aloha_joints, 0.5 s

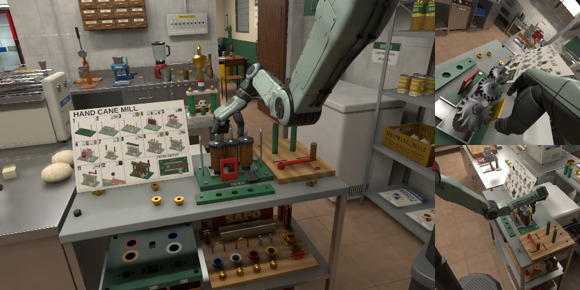R joints 31 33 67 38 -98 -87, 641 -196 101, 4 -2 -100, 48 88 1, 44, tips 19 13 149, 20 99 150, 8 52 89, -13 48 80. Torso joints 834. Camera -122 492 515, 71 -59 -39, -66 -75 -5
[0.545, 0.578, 1.178, 0.661, -1.709, -1.519, 0.38, 0.019, 0.013, 0.149, 0.020, 0.099, 0.150, 0.008, 0.052, 0.089, -0.013, 0.048, 0.080, 0.834]

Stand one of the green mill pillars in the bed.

[0.546, 0.578, 1.177, 0.661, -1.709, -1.519, 0.73, 0.020, -0.007, 0.149, 0.027, 0.120, 0.150, 0.007, 0.097, 0.147, -0.013, 0.048, 0.080, 0.834]
